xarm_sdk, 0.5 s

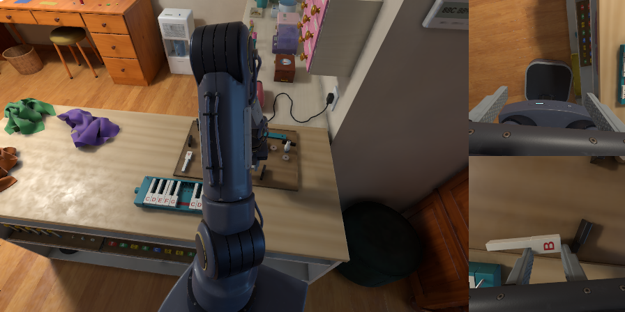R 131 -545 844, 0 -1 -100, -90 -43 0, 39. L 374 43 1175, 0 0 -100, 0 -100 0, 110. Base. Head -68 52. Camera -1 -72 1536, 23 -57 -79, -93 -37 0
right.set_servo_cartesian([130.6, -545.4, 843.9, 179.9, -0.5, -64.3])
right.set_gripper_position(299)
left.set_servo_cartesian([374.5, 42.9, 1174.8, -179.9, 0.1, 0.0])
left.set_gripper_position(850)
base.move(0.0, 0.0, 0.0)
head.move(-68.2, 51.8)

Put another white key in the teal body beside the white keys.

right.set_servo_cartesian([206.9, -455.0, 870.6, 180.2, -0.2, -111.4])
right.set_gripper_position(225)
left.set_servo_cartesian([374.9, 43.0, 1174.7, -180.0, 0.0, 0.0])
